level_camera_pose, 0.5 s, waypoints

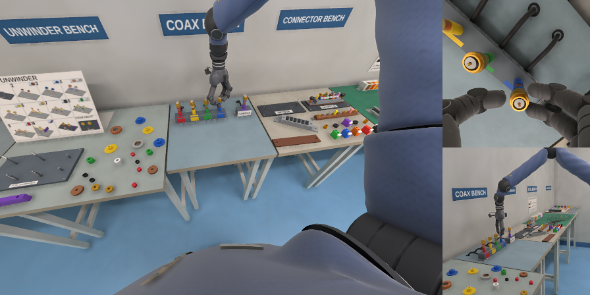R -11 458 711, 0 100 -1, 65 0 76, 27, tips 0 -25 159, 15 24 160, -15 24 160. Base. Camera 561, 0 77 64, 100 0 0
R497614428500600499565500576027t500500500i500500500m500500500 B500500500

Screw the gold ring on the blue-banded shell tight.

R497614428500600499565500576017t500505500i500495500m500495500
